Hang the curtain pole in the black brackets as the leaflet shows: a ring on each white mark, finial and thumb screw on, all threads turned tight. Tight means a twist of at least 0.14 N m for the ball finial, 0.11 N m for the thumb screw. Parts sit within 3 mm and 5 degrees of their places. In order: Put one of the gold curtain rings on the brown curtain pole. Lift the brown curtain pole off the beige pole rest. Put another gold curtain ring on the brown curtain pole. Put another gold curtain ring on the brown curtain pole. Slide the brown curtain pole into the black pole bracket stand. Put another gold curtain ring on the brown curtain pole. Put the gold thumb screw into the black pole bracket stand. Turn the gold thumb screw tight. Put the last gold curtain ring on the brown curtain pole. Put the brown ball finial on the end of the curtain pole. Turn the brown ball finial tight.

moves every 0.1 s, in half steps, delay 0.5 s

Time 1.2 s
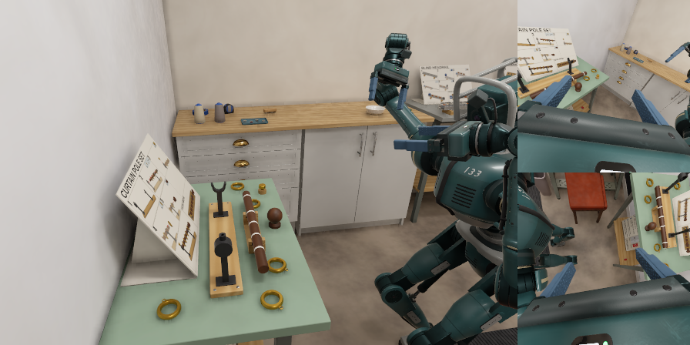C525 R605563518480585451408466480110e633570595 L584558424435522573574497567110e629619369

hold
R500496500 L500498500
R500490500e500490500 L500490500e500490500
R500480500e501478502 L500478500e500478500
R500468500e501468502 L500468500e500468500
R500460500e500460500 L500460500e500460500
R500452500e498454496 L500452500e498452501
R500446500e499452494 L500446500e498448501
R500452500e500456496 L500452500e498454501
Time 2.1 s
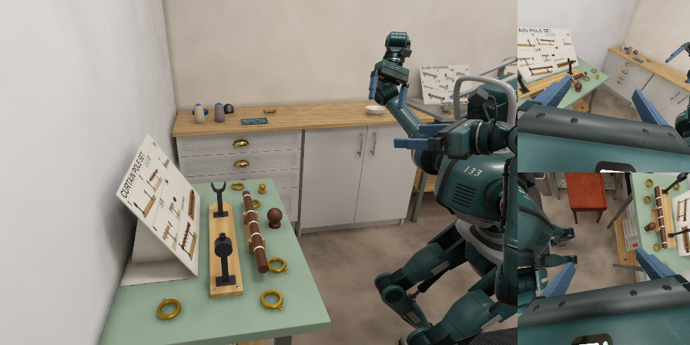C525 R605560517480585451408466480110e633568595 L583555424435522573574497567110e629616370

R500462500e500462500 L500462500e500462500
R500464500e498462501 L500464500e500464500
R500460500e500460500 L500460500e500460500
R500460500e500460500 L500460500e500460500
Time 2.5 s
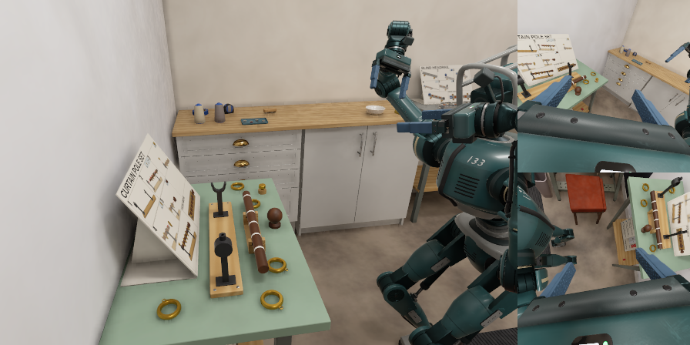C525 R605550518480585451408466480110e633558594 L584545424435522573574497567110e629606370

R500462500e501462502 L500462500e502462499
R500460500e500460500 L500460500e500460500
R500462500e500460500 L500462500e500462500
R500460500e500460500 L500460500e500460500
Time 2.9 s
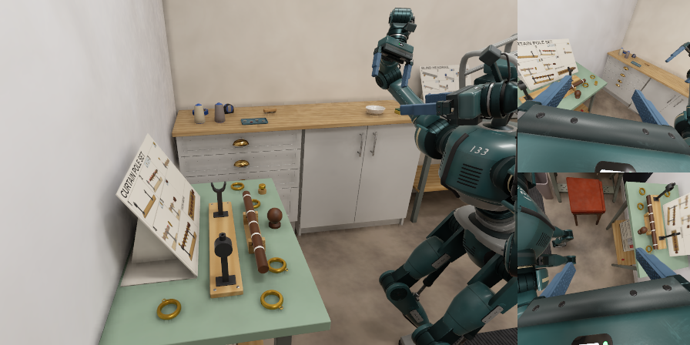C525 R605543518480585451408466480110e633552594 L584538424435522573574497567110e629600370

R500462500e501460502 L500462500e502462499
R500456500e500458500 L500456500e500456500
R500458500e500458500 L500456500e500458500
R500460500e500460500 L500460500e500460500
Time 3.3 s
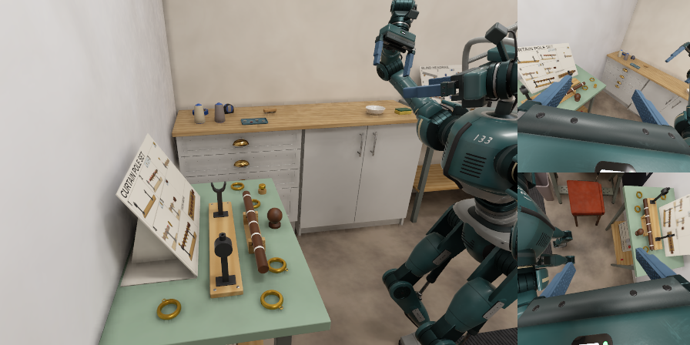C525 R605533517480585451408466480110e633541594 L584528424435522573574497567110e629589370

R500460500e500460500 L500462500e500462500
R500460500e500460500 L500460500e500460500
R500462500e500460500 L500460500e500460500
R500462500e501462502 L500462500e500462500
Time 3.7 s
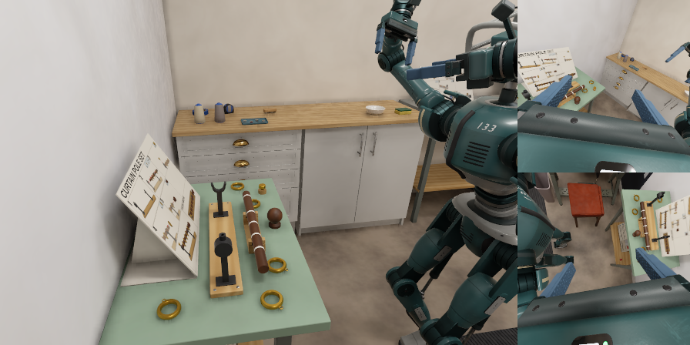C525 R605524517480585451408466480110e633532594 L584519424435522573574497567110e629580370

R500464500e499462503 L500466500e502466499
R500472500e501466506 L500472500e504472498
R500484500e501478506 L500482500e504482498
R500494500
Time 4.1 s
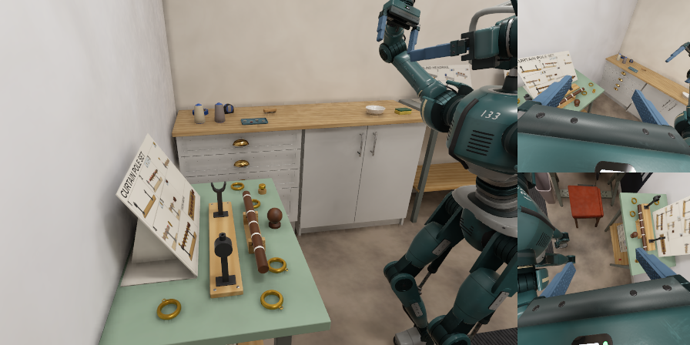C525 R605515517480585451408466480110e633523594 L584510424435522573574497567110e629571370

hold
hold
hold
R500498500
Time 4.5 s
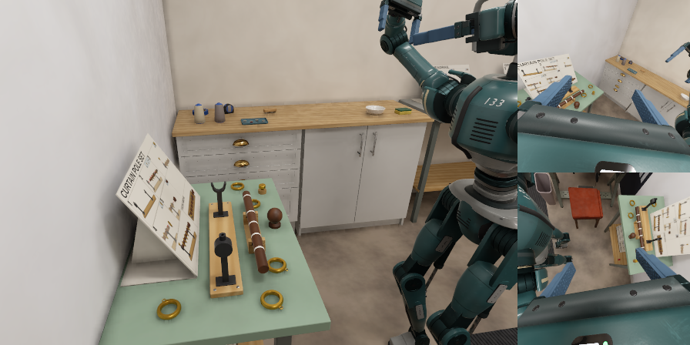C525 R605509518480585451408466480110e633517595 L584504424435522573574497567110e629566370

hold
B505500500
B515499501
B526499502
B535499503
B544498504
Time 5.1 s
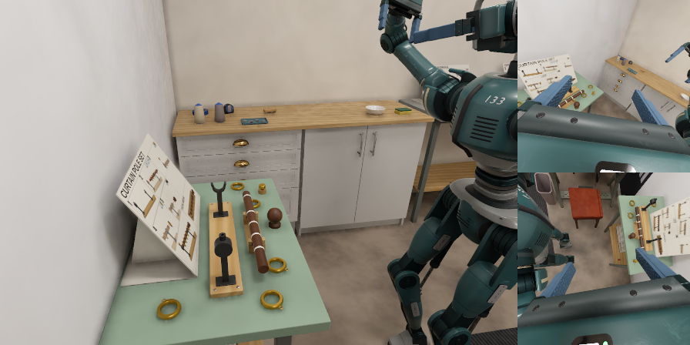C525 R605509518480585451408466480110e633516595 L584504424435522573574497567110e629565369

B552498504
B558498505
B563498505
B566497505
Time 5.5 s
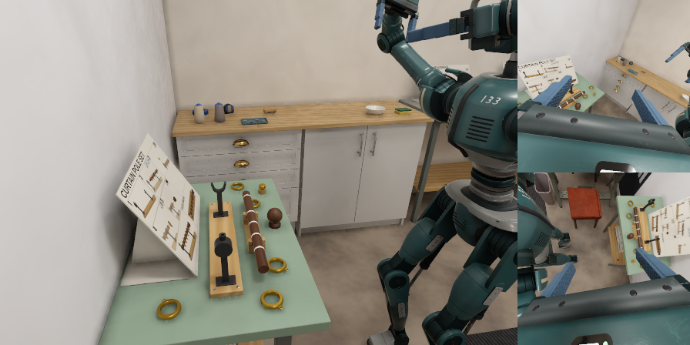C525 R598509517480585451408466480110e623516594 L577504423435522572574497567110e620565368

B567497505
B567498506
B566498506
B563498505
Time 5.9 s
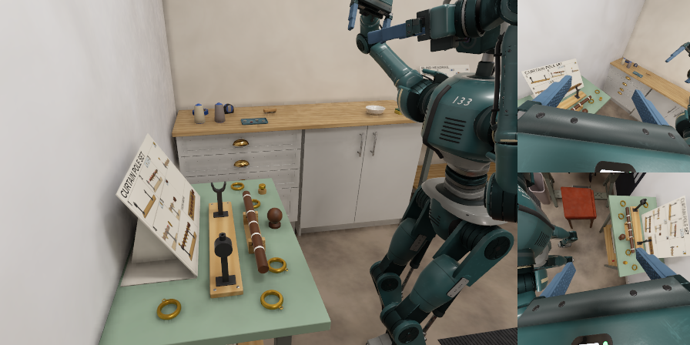C525 R574509514481585450408466478110e597516591 L554504420434522572573497568110e597565366

B558498505
B551498504
B543498503
B534498503
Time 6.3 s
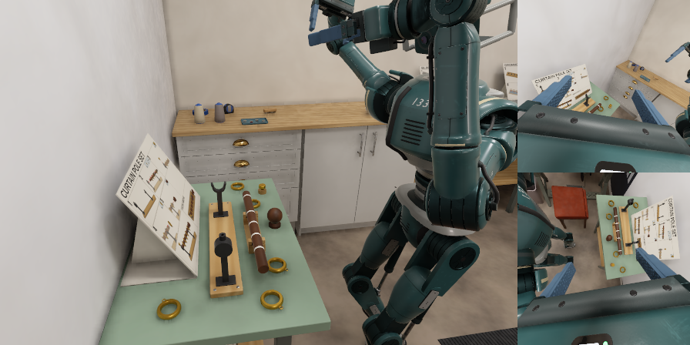C525 R548509511481585450409466477110e573516589 L529504417433522571572497569110e577565363

B525499502
B515500501
hold
hold
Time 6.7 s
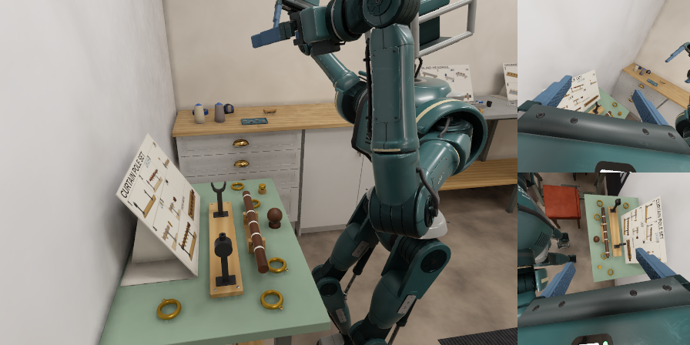C525 R522509506482585450409467476110e546516585 L504504412432522570571497570110e553565360

hold
hold
hold
hold
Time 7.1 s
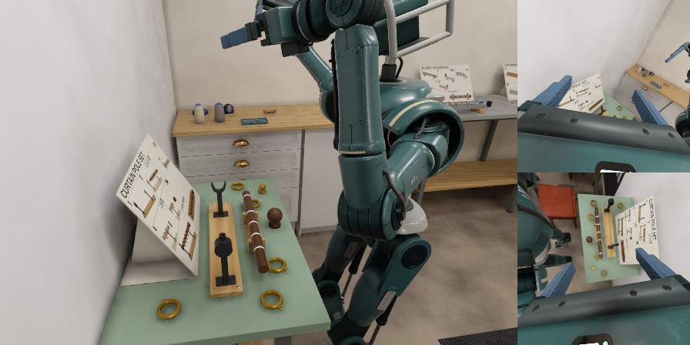C525 R510509504483585450409467475110e534516583 L493504410431522569571497571110e542565358

hold
R499514498498508495460 L503526497499498498462
R497530497494516487460 L504554489496498495500
R493550494488524479460 L508580483493498494500
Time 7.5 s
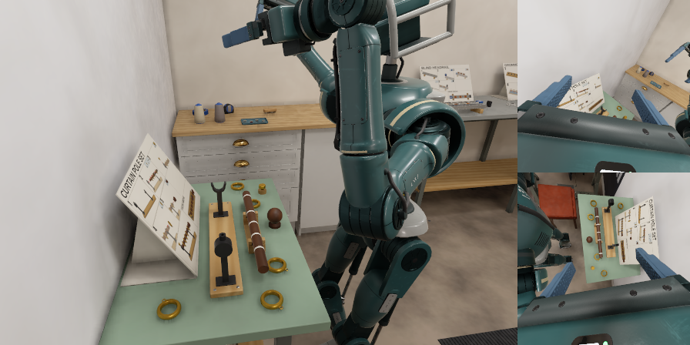C525 R511509505482585450409466475110e534516583 L494504410431522569571497571110e542565358

R492564492484532470460 L510598483492496492500
R490582491481542462460 L512608482491494491500e552576488
R487594490479548459466 L511608480491496491500e554574493
R487600490478552455500 L511608480491496491500e559572495
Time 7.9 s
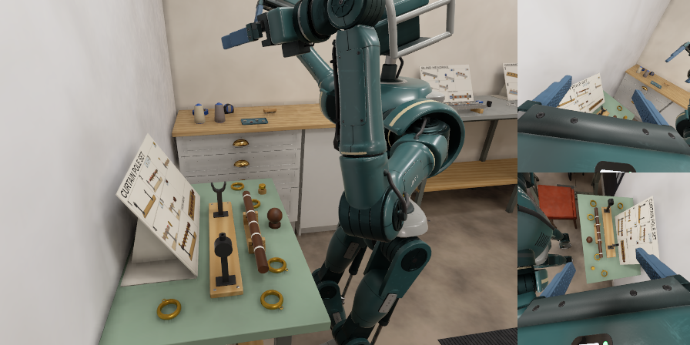C525 R511511504483584449407469479103e534518585 L494508410431523568570497572103e545569356

R487600490477552453500 L511606480491496491500e562570501
R484600489477552453500 L511606480491494491500e561570510
R484598489478554455500 L511606480493494490500e560568517
R485600491478554455500 L512608482493496490500e561568523
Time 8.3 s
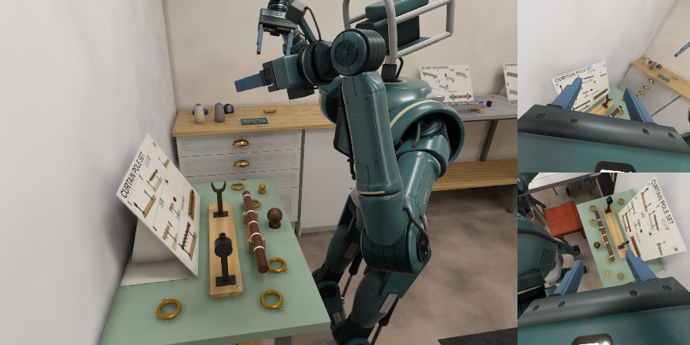C525 R509526503488582443401491508067e536528592 L496529406430531565567497574072e556585354

R484600489478554455500 L511608480491496491500e562564527
R483600490478552455500 L511606480491494491500e562558531
R483600492478552455500 L511606480491494491500e562554536
R483600492478554455500 L511606480491496491500
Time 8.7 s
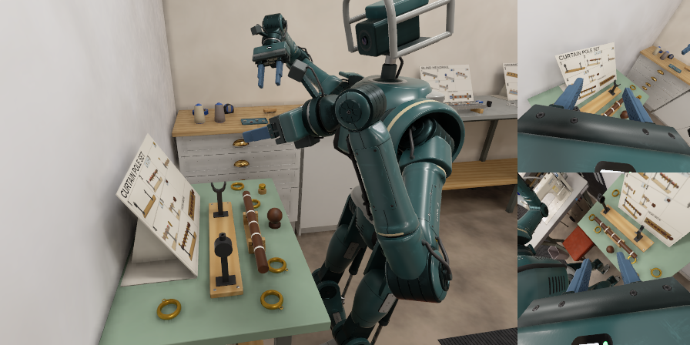C525 R506545501492576435412525540046e539537598 L498549402430538561565497576072e566596355

R483600490478554455500 L511606480491496491500
R481602491478554455500 L511606480491496491500
R480600494478554455500 L511606480491494491500
R479600496478554455500 L511604480491494491500
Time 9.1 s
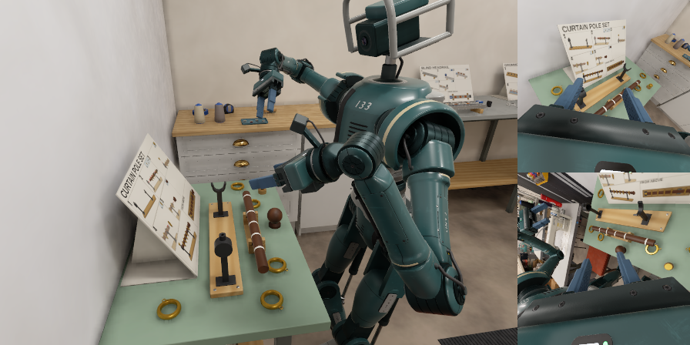C525 R502570498488566426453562563046e545550603 L501576397431546555561497579072e583614363

R481598496479552457500 L512600482492496492500e549522542
R481588497481546462500 L510590483492496492500
R483578497485540465500 L506582484495496494500
R486572498485538467500 L507572486495496494500
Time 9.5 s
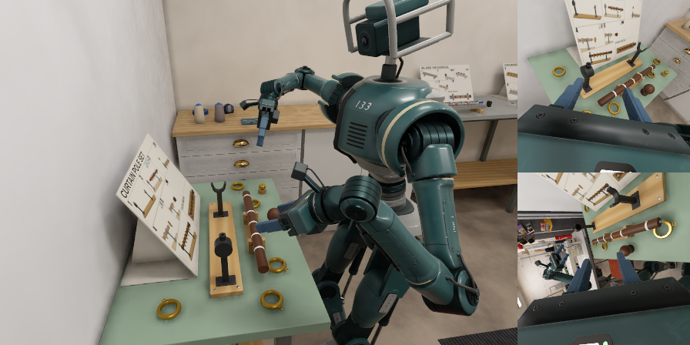C525 R499589496481560422497579562046e546555604 L503596393432553551559498581072e594620370

R486566498485536472500 L506560489496496495500
R488560499486534473500 L505546491496498495500
R491544500491526480500 L505524496
R493528499494516487500e500532496 L502506499
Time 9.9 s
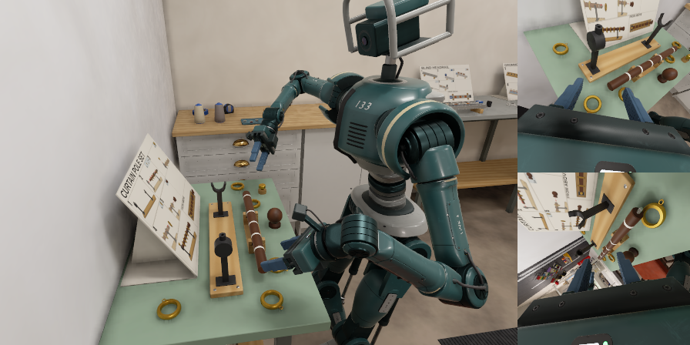C525 R494612495469555422547580538046e541560602 L506620389434561544556500583072e606625379

R496514500e504520498 L500500500
R499506503499502498500
hold
hold
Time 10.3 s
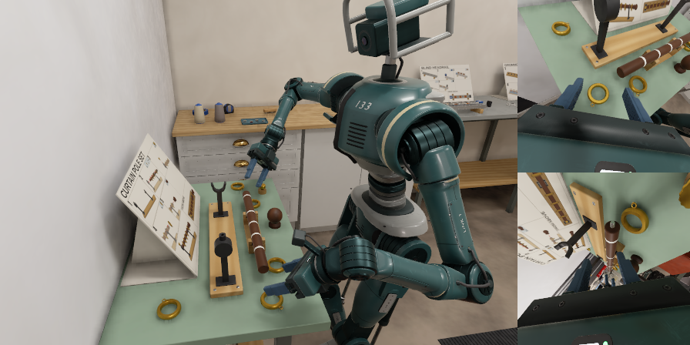C525 R492625494463555425570570516046e538569600 L507632386435564541554500584072e610625382

hold
R498516486 L491522504
R496534471497498499500e481542482 L482542508e494514520
R487538462e478556475 L480552509500498500500
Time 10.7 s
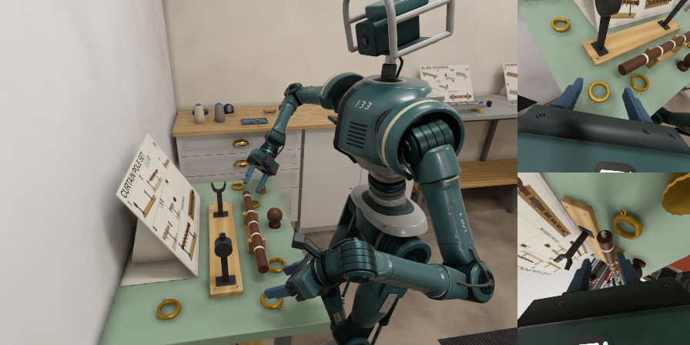C525 R491628494461555426573567511046e538571600 L507632386435564541554500584072e610625382

R483532462 L482548508
R485524467 L489540505
R488516477 L496528502
R493510490 L500514500
R498502496
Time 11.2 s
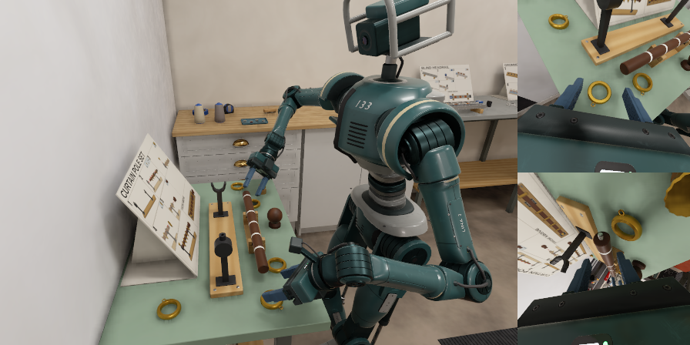C525 R491633490462554425574567511046e535578597 L505638387435564541554500584072e609627385

L500500500
hold
R500500500
hold
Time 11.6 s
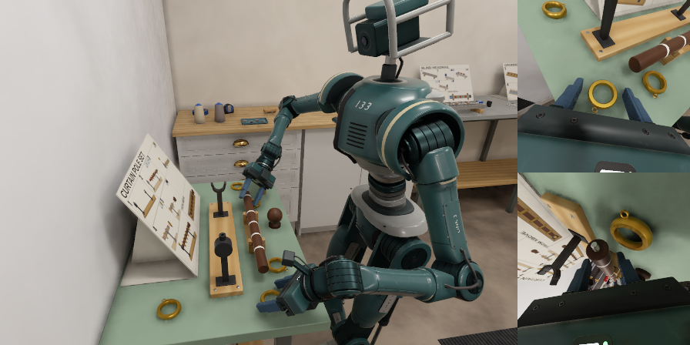C525 R488637484462554425574567511046e532584593 L503645388435564541553500585072e608628387

hold
R503498488e505518496
R509494476e504530489
R513494470e502534486
R510492469e502536484
R510494469e501536482
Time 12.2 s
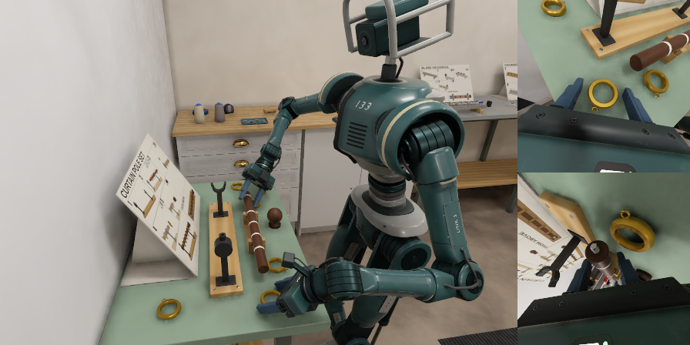C525 R487637483462554425574567511046e531584593 L503646388435564541553500585072e609628387

R511494471e503536481
R510492474e503532481
R509494476e501526482
R506496484
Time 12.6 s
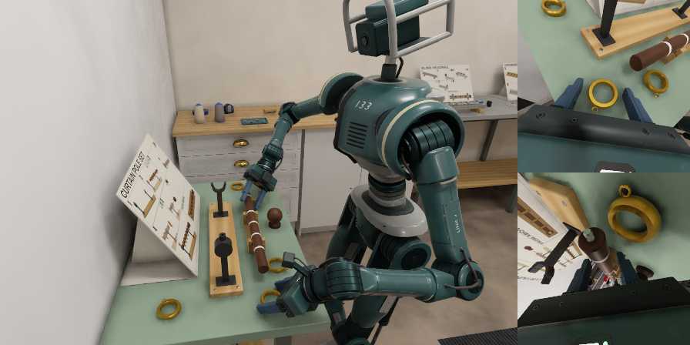C525 R489636478462554425574567511046e532589591 L503646388435564541553500585072e609628387

hold
hold
hold
hold
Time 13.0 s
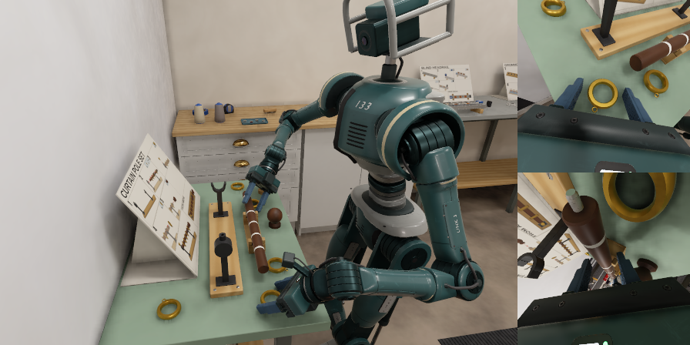C525 R492635472462554425574567511046e532598586 L503646388435564541553500585072e609628387

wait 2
R505490511e511498510
R512476523e523492523
R520464535e533484534
R522458540e538478536
R520466535e534480531
R512476523e521482522
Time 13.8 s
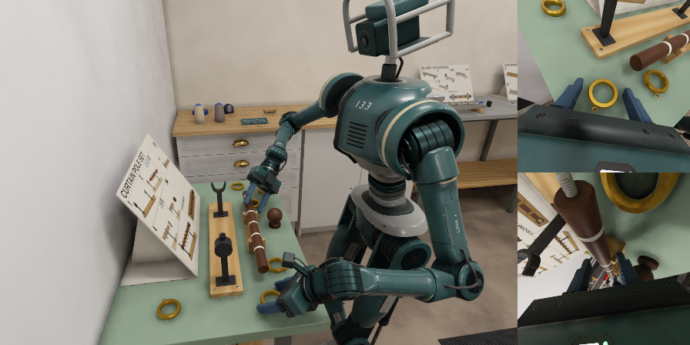C525 R492634471462554425574567511046e533598586 L503646388435564541553500585072e609628387

R505488511
hold
R500498500
hold
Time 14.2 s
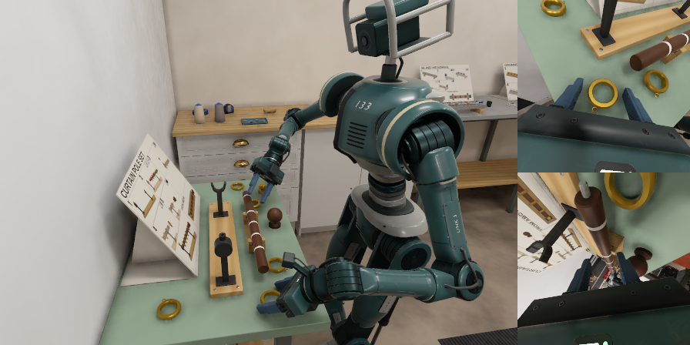C525 R496627478462554425573567511046e538595591 L503646388435564541553500585072e609628387

hold
hold
hold
R492516506
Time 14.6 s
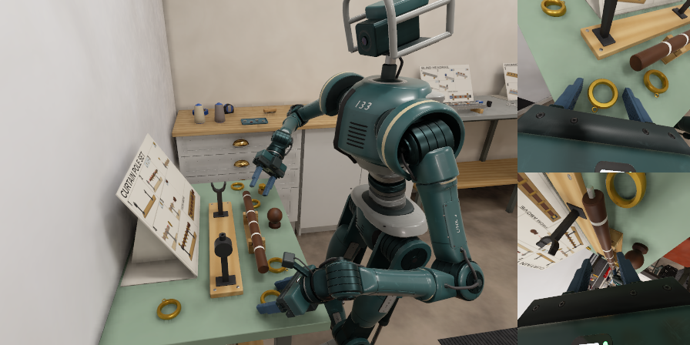C525 R497624481462554425573567511046e541593594 L503646388435564541553500585072e609628387

R483530512
R476540515
R473540512499498498500
R472538506
R473532499
R479526496
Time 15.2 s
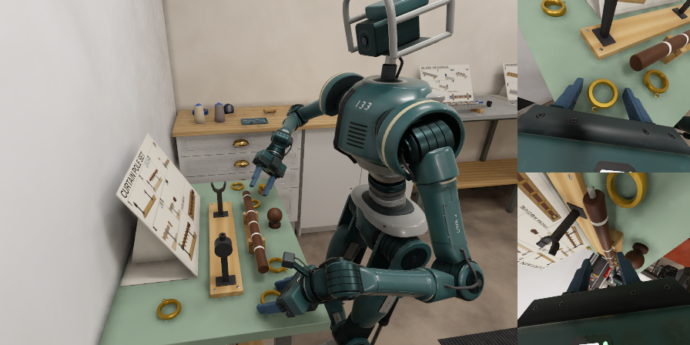C525 R496626482462554425573567511046e542593595 L503646388435564541553500585072e609628387

R484518498
R491510500
hold
hold
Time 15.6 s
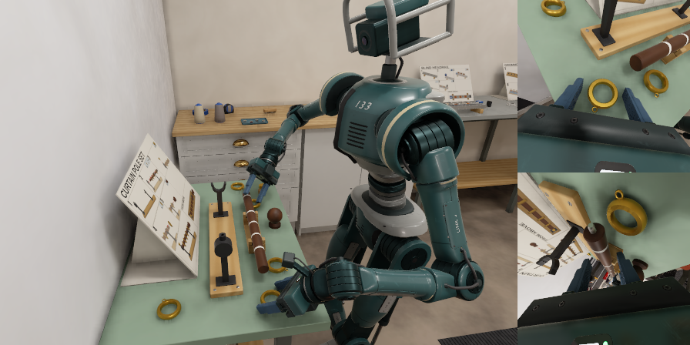C525 R490634484463554424574567511046e540594593 L503646388435564541553500585072e609628387

R500500500
hold
hold
hold
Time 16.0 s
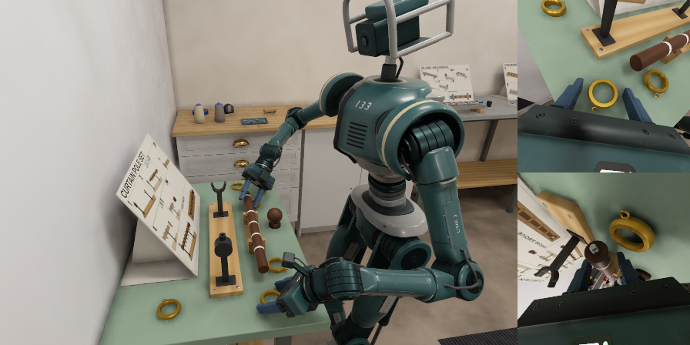C525 R487638483463554424574567511046e539595592 L503646388435564541553500585072e609628387

R500500500500500500460 L500500500501500502460
R500500500500500500460 L500500500501500502460
R500500500500500500460 L500500500500500500460
R500500500500500500463 L500500500500500500460
L500500500500500500460
L500500500500500500490
R500494500501500506500 L500488500500500500490
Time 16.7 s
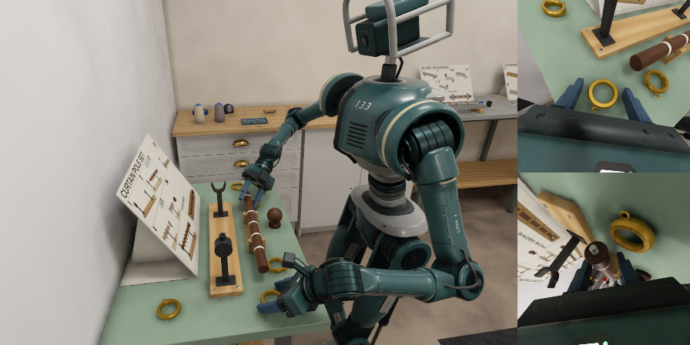C525 R487638483463554425574567511037e540595592 L503646388435564541553500585061e609628387

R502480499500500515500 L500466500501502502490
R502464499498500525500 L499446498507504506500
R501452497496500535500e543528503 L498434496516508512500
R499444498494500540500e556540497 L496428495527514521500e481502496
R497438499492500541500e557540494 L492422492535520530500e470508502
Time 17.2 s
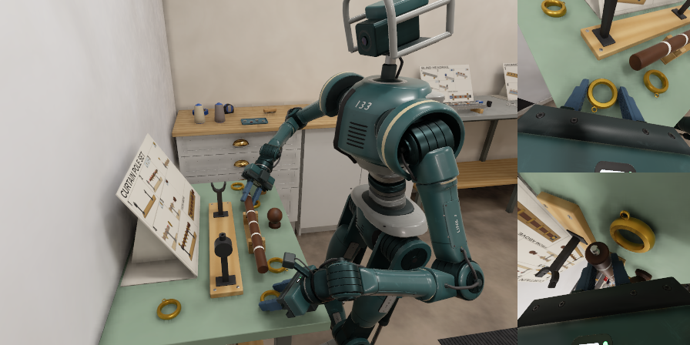C525 R487638483462554424574567511027e540596592 L503646388435564541553500585053e609628387

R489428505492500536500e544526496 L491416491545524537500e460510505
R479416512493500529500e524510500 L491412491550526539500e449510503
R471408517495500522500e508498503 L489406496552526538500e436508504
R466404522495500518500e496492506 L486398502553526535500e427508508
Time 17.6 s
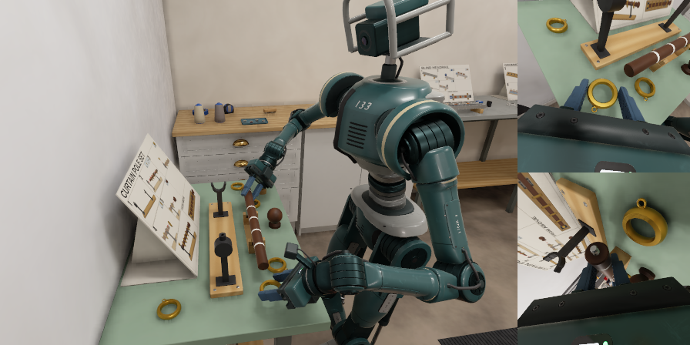C525 R487630483452544425558581510027e548601592 L503634388433556549557497582055e606628384

R467404524496500515500 L479396512557526529500e421506515
R467404524496500515500 L473396523558524522500e420506527
R465404524496500515500 L466396533558522518500
R465406524496500515500 L462398539556522512500
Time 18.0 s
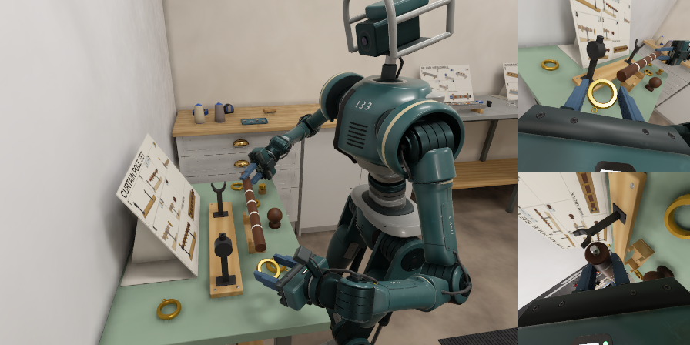C525 R484613485443528423536593507027e553604593 L501615386434516573572489568053e596629385

R467406524496502515500 L461404539552522509500
R467406524496502515500e477452512 L463408536552520508500
R470416520496500515500 L468420536544516506500
R477434517497500512500 L472438541536512506500
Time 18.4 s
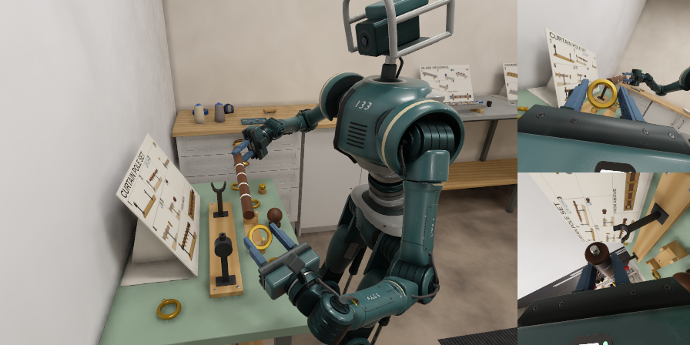C525 R477593490440519422525597505027e548595596 L496593389449470581586482547053e579631390

R487458510 L480458544524508505500
R494482505 L487478545512504501500
R498494501498500501500 L493492534504502500500
hold
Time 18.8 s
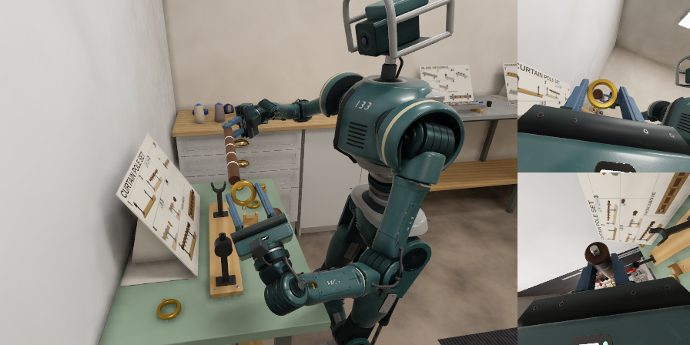C525 R471575495438512422516599503027e544587598 L488574396463440571593475526053e567631398

hold
hold
L500500500
R500500500496500500500 L501500502
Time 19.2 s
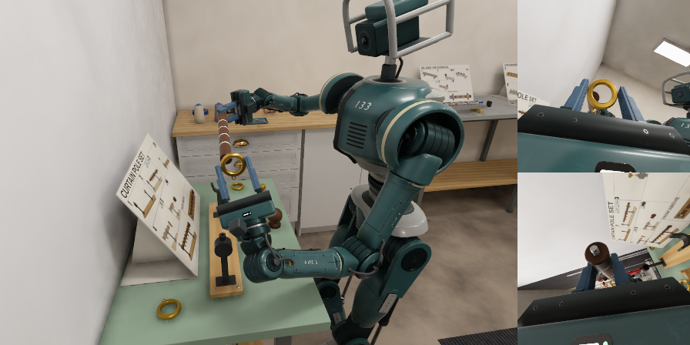C525 R467565497438508422510599502027e542583599 L483565406470426561595474515053e561631408

hold
hold
hold
R501498493498498501500 L494500505
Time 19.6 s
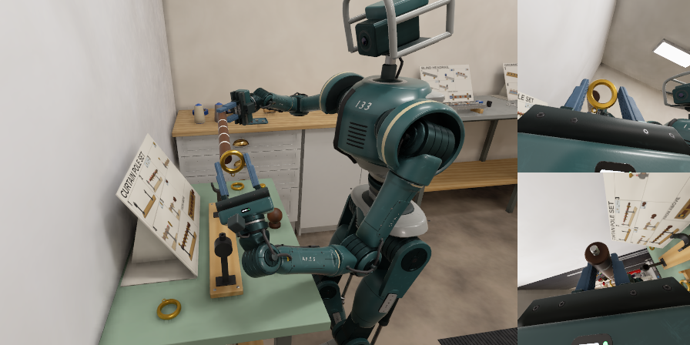C525 R467565497438508422510599502027e542583599 L483564407471426560595474515053e561631409

R502498486497496499500 L490500511499500498500
R503500483 L490500517
R503500481496498500500 L492500521
R504498479 L494500525
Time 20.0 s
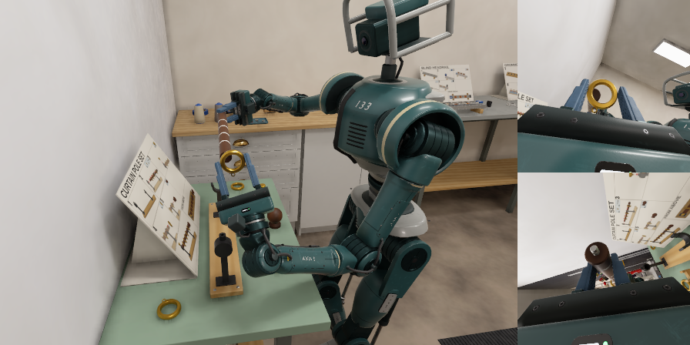C525 R467566497438507422510599501027e542583599 L483564408471426560595474515053e561631409

R505500476 L495498528
R507498466 L496500539
R506498456e465536461 L493502553e502502539
R508500444 L491502568
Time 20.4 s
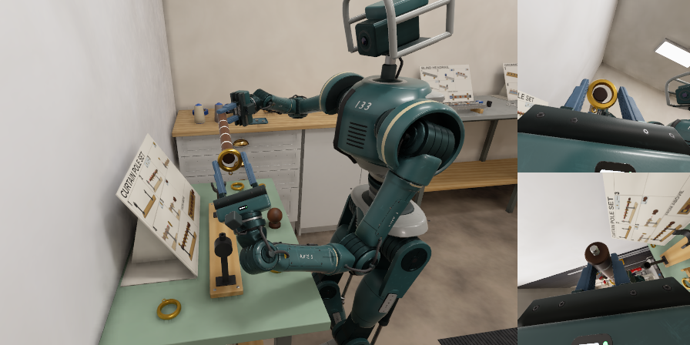C525 R468566494439506421510599500027e540586597 L481565411470427561595473515053e560631411

R509500437 L490502575
R509498446 L492502565
R507498457 L494500551e504500520
R505498472 L497500537500500500500e506502504
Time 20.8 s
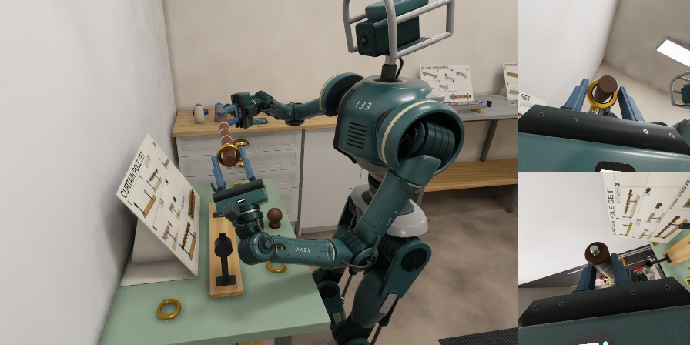C525 R469566486439506421510599500027e534593590 L479565420470426561595473515053e560631416

R504500481 L496500521e505502496
R502500490 L498502510e502502495
Le501500497
hold
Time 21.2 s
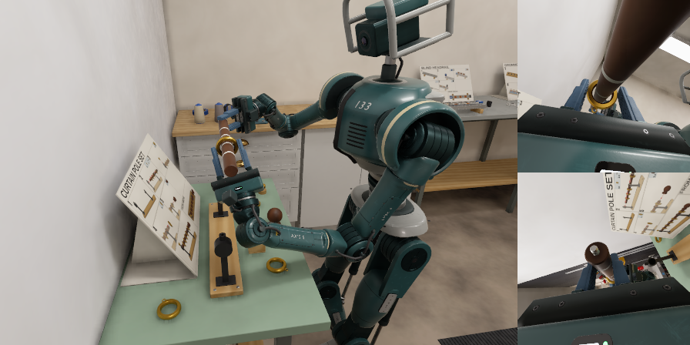C525 R470566476439506421510599500027e528601580 L477565432470427561595473515053e560631422

hold
hold
hold
hold
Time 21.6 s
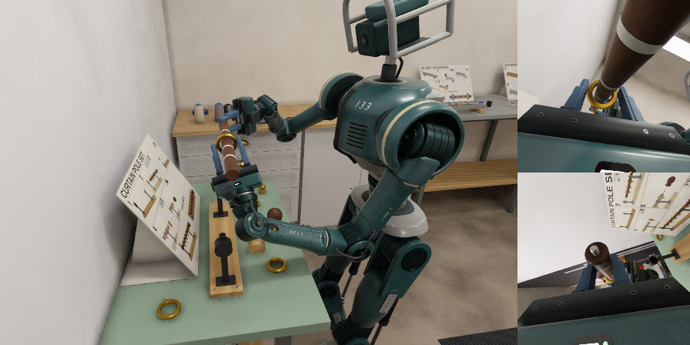C525 R471566472439506421510599500027e526603575 L476565437470427561595473515053e561631423

L500500500500500500519
hold
hold
hold
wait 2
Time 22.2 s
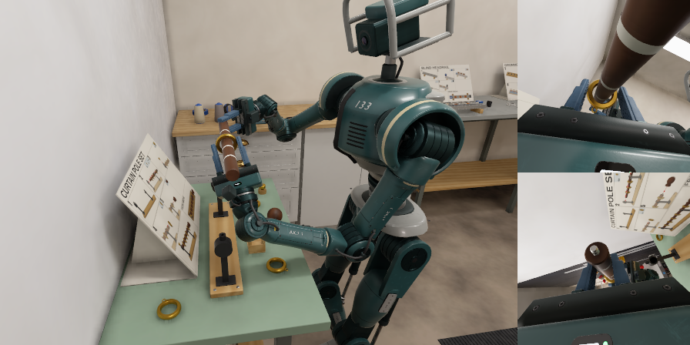C525 R471566473439506421510599500027e526603575 L476565437470427561595473515055e561631423

R498500514 L504502489
R494500540 L509508470
R493514562e546462569 L510514454493498499500
R495538572e567456582 L511518445485494496500
R500560568e576464571 L512520438473490494500
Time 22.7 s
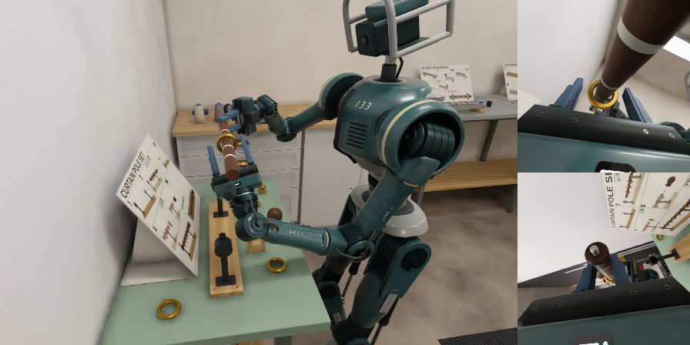C525 R471566473439506421510599500027e526603575 L476565437470427561595473515072e561631423

R504578553501500497500e570480550 L513524431462486493500
R507586541e559486533 L513528420452482491500
R507588534499502498500e549486526 L514532413445480489500
R506580532e539488520 L507538412442478487500
